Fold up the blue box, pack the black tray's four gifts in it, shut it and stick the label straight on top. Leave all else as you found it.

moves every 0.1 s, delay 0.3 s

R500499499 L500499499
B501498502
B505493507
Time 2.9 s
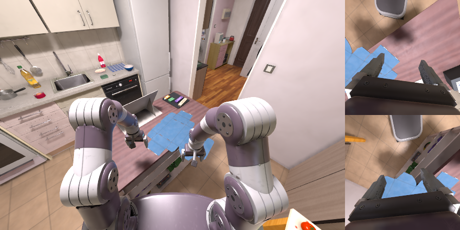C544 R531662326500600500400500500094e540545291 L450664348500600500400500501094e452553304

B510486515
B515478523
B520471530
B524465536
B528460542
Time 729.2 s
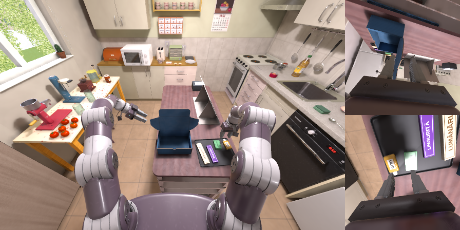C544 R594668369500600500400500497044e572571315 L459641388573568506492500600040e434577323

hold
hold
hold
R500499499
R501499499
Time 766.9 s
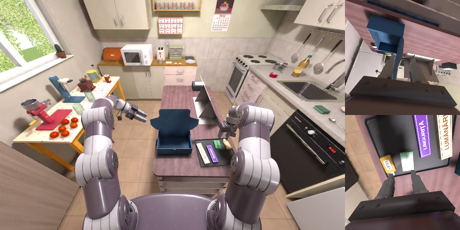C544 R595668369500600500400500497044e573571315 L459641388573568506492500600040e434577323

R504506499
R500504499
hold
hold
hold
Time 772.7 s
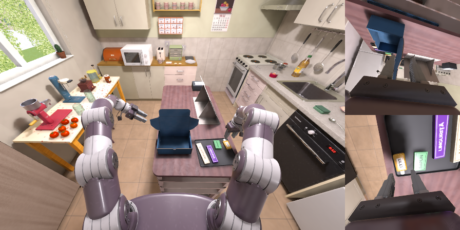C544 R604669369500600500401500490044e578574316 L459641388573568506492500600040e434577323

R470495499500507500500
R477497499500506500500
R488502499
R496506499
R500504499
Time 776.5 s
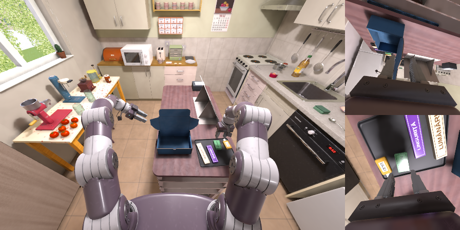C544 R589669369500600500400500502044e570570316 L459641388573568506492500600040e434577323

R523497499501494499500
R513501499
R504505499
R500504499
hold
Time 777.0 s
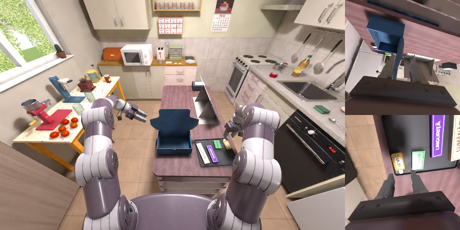C544 R603667369500600501401500490044e577572315 L459641388573568506492500600040e434577323

R499499499
hold
R498499499
R492498499500502500500
R483497499499504500500
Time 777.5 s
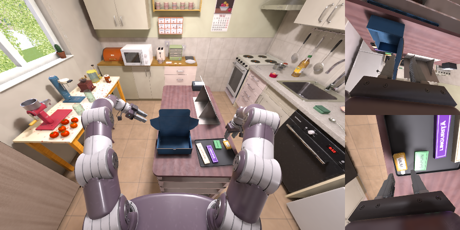C544 R604669369501600501401501489044e578573315 L459641388573568506492500600040e434577323

R473496499499506501500
R468495499499507501500
R470495499499507501500
R476497498499506501500
R487501499
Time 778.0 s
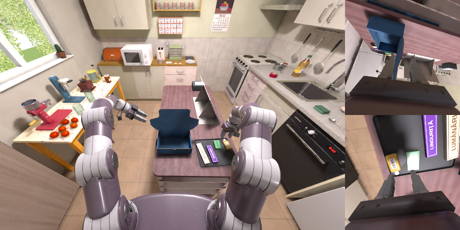C544 R596668369500600501400500496044e574571315 L459641388573568506492500600040e434577323

R496505499
R500505499
hold
hold
hold
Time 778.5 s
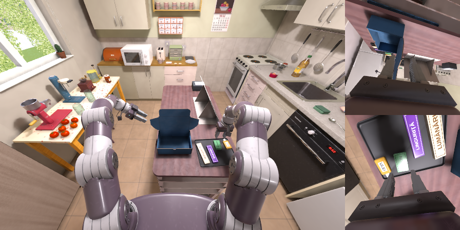C544 R588669369500600499400500503044e569570316 L459641388573568506492500600040e434577323

R508498499500498500500
R518497499500496500500
R527496499501494500500
R531495499501492500500
R529495498500493499500
R522496498500495499500
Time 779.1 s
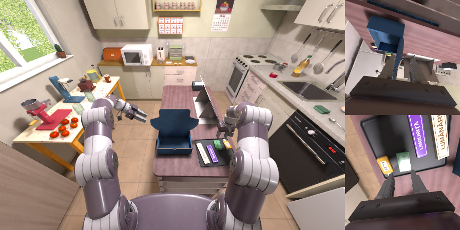C544 R591668369500600499400500500044e571571316 L459641388573568506492500600040e435577323

R512502499
R504505500500499500500
R500504499
hold
hold
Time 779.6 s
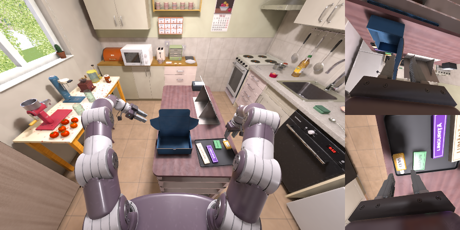C544 R604667369500600500401500490044e577573316 L459641388573568506492500600040e434577323

hold
R491498499500502500500
R482497499500504500500
R474496499500506500500
R469495499500508500500
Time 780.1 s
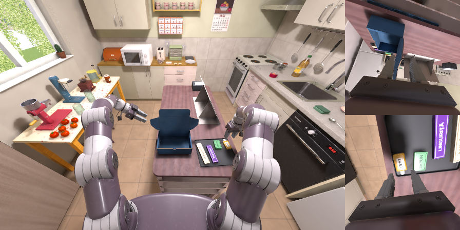C544 R604669369500600500401500490044e578574316 L459641388573568506492500600040e434577323

R470496499500507500500
R477497499500505500500
R488502499500503500500
R496506499
R500505499
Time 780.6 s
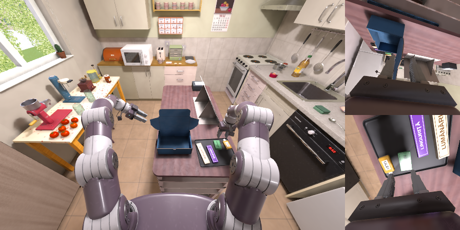C544 R590667369500600500400500501044e571570315 L459641388573568506492500600040e434577323

hold
hold
hold
R508497499500498500500
R517496499500496500500
R526496498500494500500
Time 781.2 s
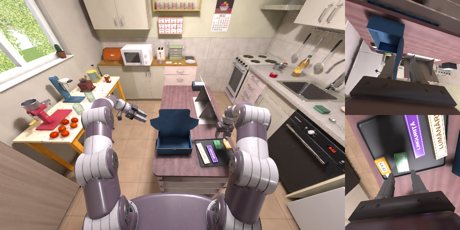C544 R588669369500600500400500503044e569570316 L459641388573568506492500600040e434577323

R531496498500492500500
R529495499501493500500
R523496499501495500500
R512502498500497500500
R504505499
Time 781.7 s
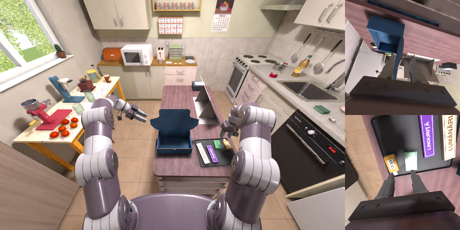C544 R598668369500600499400500494044e574572315 L459641388573568506492500600040e434577323

R500504499
hold
hold
hold
R492498499500502500500
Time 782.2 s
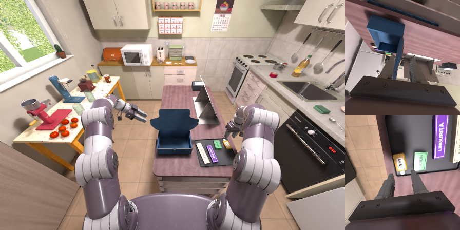C544 R604669368499600500401499489044e578574316 L459641388573568506492500600040e434577323

R482497499500504500500
R473496499500506500500
R469495499500507500500
R471495499500507500500
R477497499500506500500
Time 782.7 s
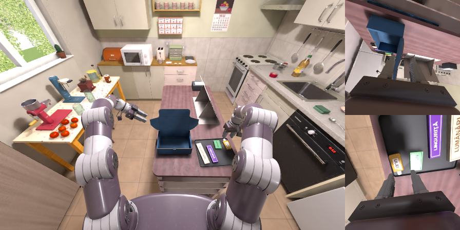C544 R599668369500600500400500493044e576572316 L459641388573568506492500600040e434577323

R487502499
R496505499
R500504499
hold
hold
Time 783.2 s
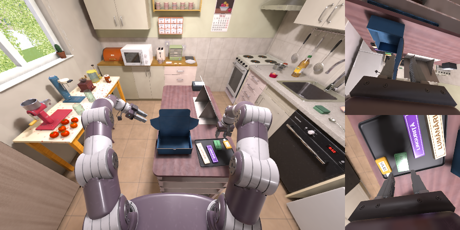C544 R588668369500600500400500503044e569569315 L459641388573568506492500600040e435577323

hold
R508498499500498500500
R517497499500496500500
R526496499500494500500
R531496499500493500500
R529496499500493500500
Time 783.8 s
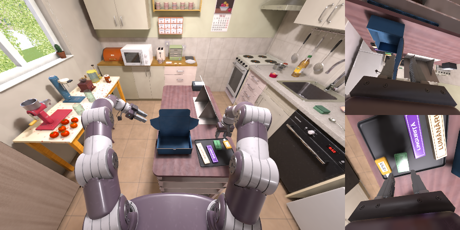C544 R589669369500600500400500501044e570570316 L459641388573568506492500600040e435577323

R523497499500494500500
R513502499
R504505499
R499504499
hold
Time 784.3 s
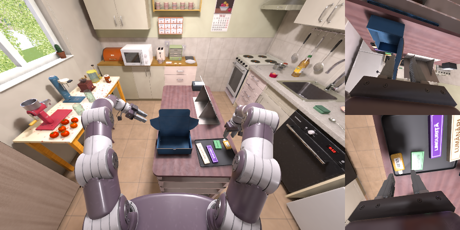C544 R603667369499600499401499490044e577573315 L459641388573568506492500600040e434577323

hold
R500499499
R499499499
R492498499501502500500
R483497499500504500500
R474496499500506500500
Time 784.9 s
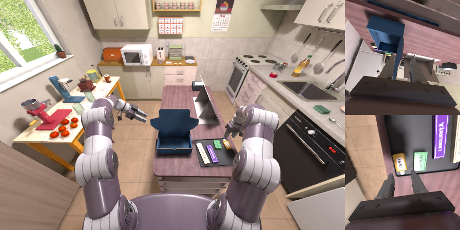C544 R604669369500600499401500489044e578574316 L459641388573568506492500600040e434577323

R469495499500508500500
R470495499500507500500
R477497499500505500500
R487502499
R496506499
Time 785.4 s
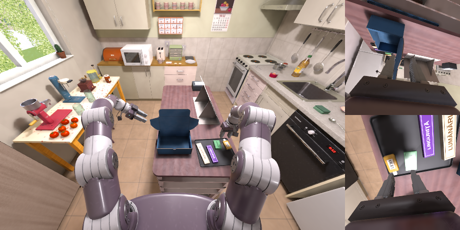C544 R594668369500600500400500498044e572571315 L459641388573568506492500600040e434577323

R500504499
hold
hold
R500499499500501500500
hold
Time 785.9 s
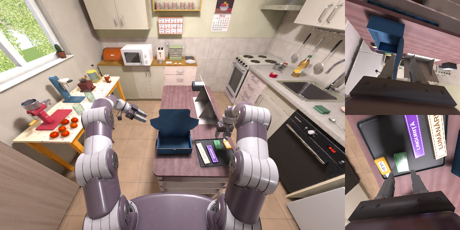C544 R588669369500600500400500502044e569570316 L459641388573568506492500600040e434577323

hold
R508498499500498500500
R517497498500496500500
R527496498500494500500
R531496498500493500500
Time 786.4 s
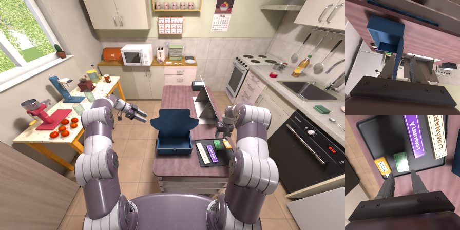C544 R588669369500600500400500503044e569570316 L459641388573568506492500600040e434577323

R529496499501493500500
R523497499501494500500
R513502498
R504505499
hold
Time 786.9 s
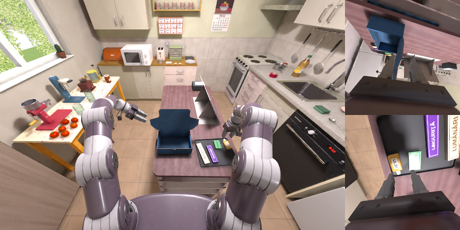C544 R601667369499600500400499492044e576572315 L459641388573568506492500600040e434577323

R499501499
hold
hold
R492498499500502500500
R482497499500504500500
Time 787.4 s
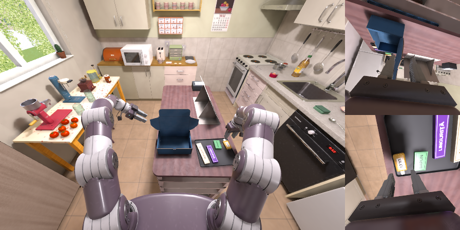C544 R604669368500600500401500490044e578574316 L459641388573568506492500600040e434577323

R473495499500506500500
R468494499500507500500
R470495499500506500500
R477497499500505500500
R488502499
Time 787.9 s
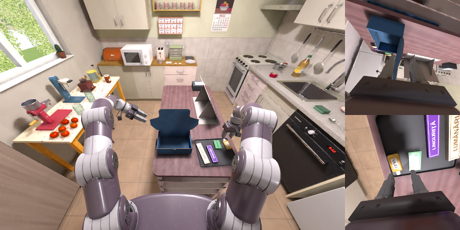C544 R598668369500600500400500495044e574572315 L459641388573568506492500600040e434577323

R496506499
hold
hold
R500499499
hold
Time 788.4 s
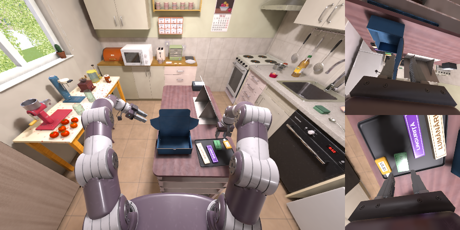C544 R588668369500600500400500502044e569570315 L459641388573568506492500600040e434577323

R501499499
R508498499500499500500
R517497499500496500500
R526496499501494500500
R531496499501493499500
R530496499501493499500
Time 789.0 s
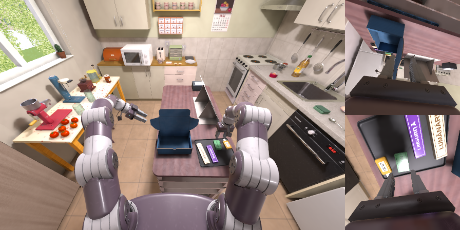C544 R589669369500600500400500502044e570570316 L459641388573568506492500600040e434577323

R523497499501494499500
R512501499
R503505499
R500504499500500500500
hold
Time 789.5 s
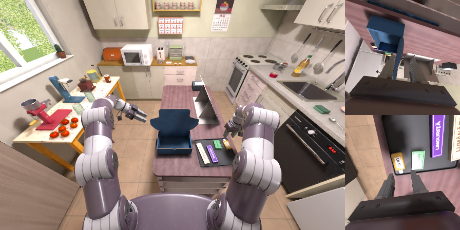C544 R603667369500600501401501490044e577572315 L459641388573568506492500600040e434577323

hold
R500499499
R498499499
R492498499500502500500
R483497499500504500500
R474496499499506500500
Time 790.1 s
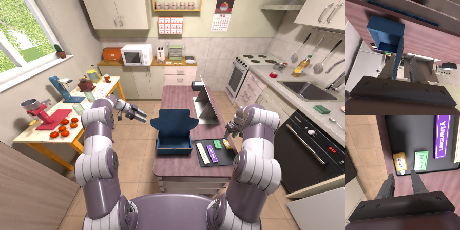C544 R604669369500600501401501489044e578573315 L459641388573568506492500600040e434577323

R468495499499508501500
R470495499499507501500
R477497499499505501500
R488501499
R496506498500501500500
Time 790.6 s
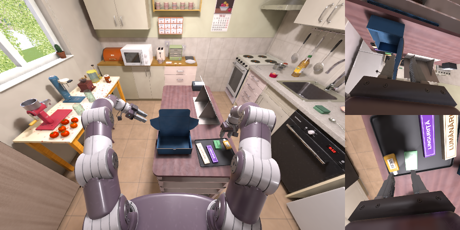C544 R594668369500600501400500498044e572570315 L459641388573568506492500600040e434577323

hold
hold
hold
R508498499500498500500
R517497499500496500500
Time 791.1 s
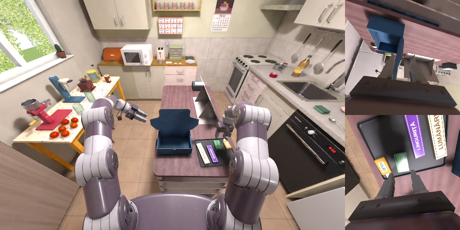C544 R588669369500600500400500503044e569570316 L459641388573568506492500600040e434577323

R526496499500494500500
R531496498500493500500
R529496498500493500500
R522497499500494500500
R512501499
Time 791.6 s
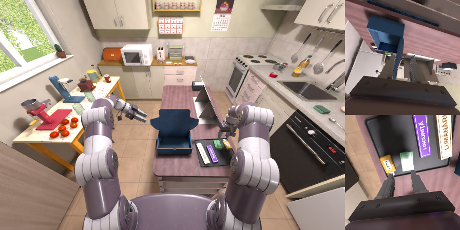C544 R594668369500600500400500497044e573571316 L459641388573568506492500600040e434577323

R504505499
hold
hold
R499499499
hold
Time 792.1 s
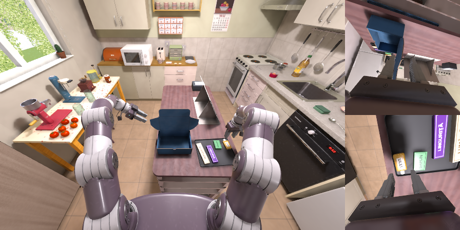C544 R604668368500600499401500489044e578574316 L459641388573568506492500600040e434577323

R498499499
R492498499501502500500
R483497499501504500500
R474496499500506500500
R469495500500507500500
R471495500500507500500
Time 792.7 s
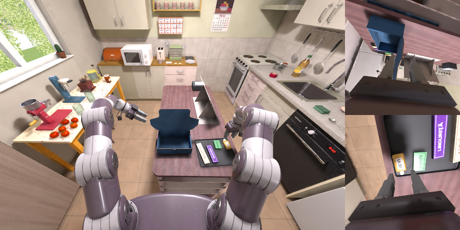C544 R603669368500600500400500490044e577573316 L459641388573568506492500600040e434577323

R477497499500506500500
R487502499
R496506499500501501500
hold
hold
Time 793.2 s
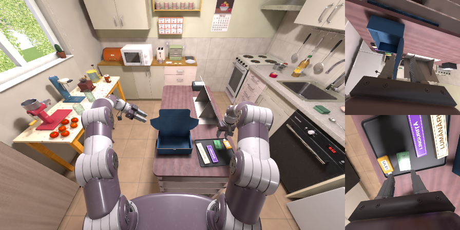C544 R589667369501600500400501502044e569569315 L459641388573568506492500600040e435577323

R500499499
hold
R501499499
R508498499500498500500
R517497499500496500500
R526496499501494499500
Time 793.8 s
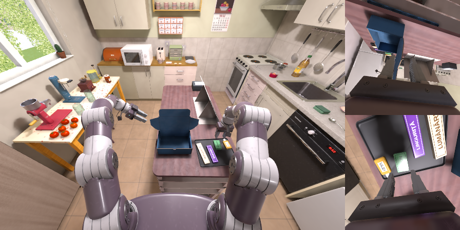C544 R588669369500600500400500503044e569570316 L459641388573568506492500600040e434577323

R531496499501492499500
R529496498501493499500
R523497499501494499500
R513501499
R504505499500499500500
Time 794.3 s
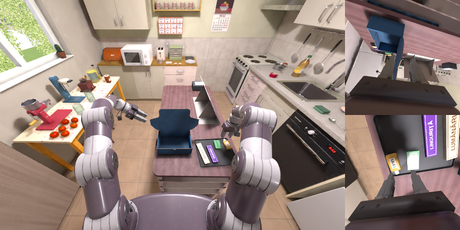C544 R599668369500600501400500493044e574571315 L459641388573568506492500600040e434577323

R500504499
hold
hold
hold
R491498499500502500500
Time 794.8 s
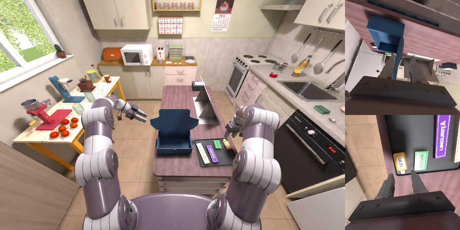C544 R604669369500600501401501489044e578573315 L459641388573568506492500600040e434577323

R482497499500504500500
R473495499499506500500
R468495498499508501500
R471495498499507501500
R477497498499506501500
R487502499
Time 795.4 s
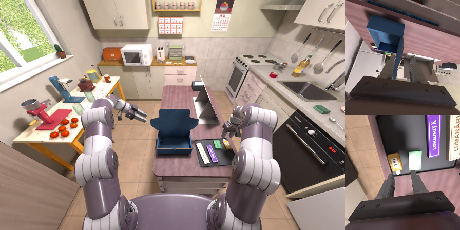C544 R597668369501600501400501494044e574571315 L459641388573568506492500600040e434577323

R496506499
hold
R501501499
hold
hold
